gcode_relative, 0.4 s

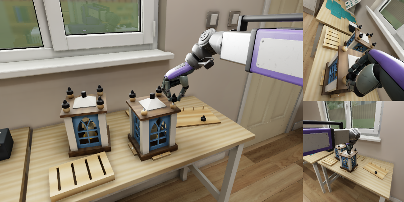R 655 62 241, -1 1 -100, 47 88 0, 17, tips 15 30 122, 23 61 122, 6 63 122, -8 28 65, -17 31 57. Base. Camera 84 392 550, 82 -35 -44, -39 -92 1

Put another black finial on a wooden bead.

G91 G1 X0.3 Y-0.3 Z-3.0 A0.0 B0.0 C0.0 S2.2
